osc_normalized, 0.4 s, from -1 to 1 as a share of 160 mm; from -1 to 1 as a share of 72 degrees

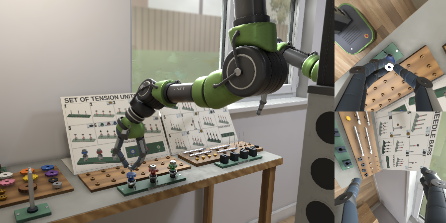R 457 -266 256, 69 -8 -72, 72 4 69, 126, tips 0 -75 146, 12 74 147, -12 74 147. L 382 321 90, 0 0 -100, 67 74 0, 12, tips 0 15 145, 12 -14 146, -12 -14 147. Base. Camera -420 669 423, 84 -50 -19, -51 -86 2

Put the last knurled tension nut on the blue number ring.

[0.000, 0.000, 0.000, 0.000, 0.000, 0.000, -1.00, 0.000, 0.000, 0.000, 0.000, 0.000, 0.000, 0.000, 0.000, 0.000, -0.001, -0.006, -0.035, -0.010, 0.001, 0.000, 1.00, 0.000, 0.000, 0.000, 0.000, 0.000, 0.000, 0.000, 0.000, 0.000, 0.000, 0.000, 0.000]
